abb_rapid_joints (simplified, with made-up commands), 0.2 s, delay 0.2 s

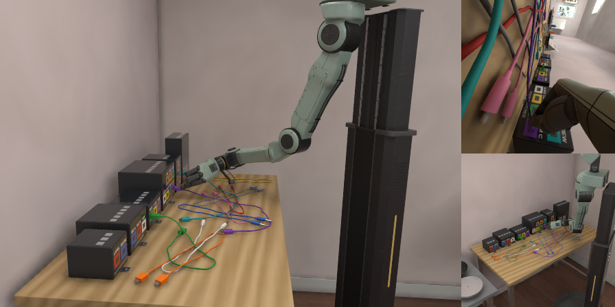R joints 64 18 59 77 -78 -167, 527 -385 53, 84 -31 -44, 41 90 16, 0, tips 25 49 149, 22 62 150, 8 53 78, -14 51 69. Torso joints 731. Base. Camera 862 1183 525, -32 -93 -20, -95 32 1
MoveAbsJ [63.7,17.5,58.6,77.1,-78.2,-167.1], v10, fine, tool0;
g_MoveTo 0.0;
Set_thumb [24.8,49.4,149.3];
Set_index [22.2,62.4,150.4];
Set_middle [7.9,53.5,77.6];
Set_ring [-13.8,51.1,69.3];
Set_torso [730.9];
Set_base [0.0,0.0,0.0];

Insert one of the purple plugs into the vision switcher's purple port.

MoveAbsJ [62.8,19.3,55.6,77.9,-77.0,-168.8], v60, fine, tool0;
Set_thumb [21.0,65.0,143.8];
Set_index [25.0,45.1,143.3];
Set_middle [7.9,53.9,75.8];
Set_ring [-13.8,51.6,68.3];
Set_base [0.2,0.0,0.0];
